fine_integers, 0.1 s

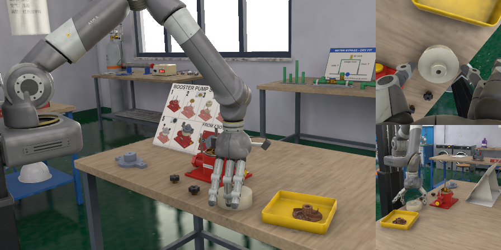R 516 -286 43, -1 0 -100, -82 -58 0, 112, tips 0 -69 176, 30 124 157, 0 67 178, -30 125 157. Base. Camera -169 -1080 484, 54 81 -23, 82 -57 -5
51559,-28627,4299,27875,-14447,-101,11203,0,-6869,17600,3034,12448,15698,0,6664,17826,-3034,12496,15663,0,0,0

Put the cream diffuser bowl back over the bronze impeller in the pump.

51516,-28542,3878,27878,-14449,-48,11259,0,-6884,17562,3034,12428,15700,0,6665,17814,-3034,12488,15671,6,0,0
